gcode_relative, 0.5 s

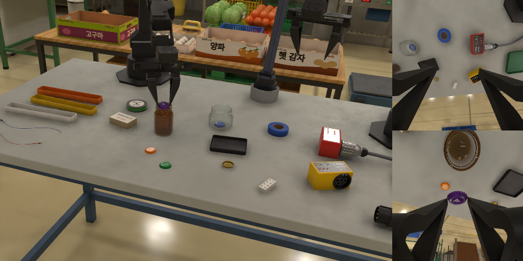R 466 -146 126, 26 21 -94, -63 78 0, 31. L 288 182 274, 3 0 -100, 2 100 0, 66. Camera 1320 342 565, -80 -37 -47, -44 90 5

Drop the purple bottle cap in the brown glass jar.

T1 G91 G1 X-47.6 Y-26.8 Z-1.8 A-2.3 B2.7 C0.6 S30.1
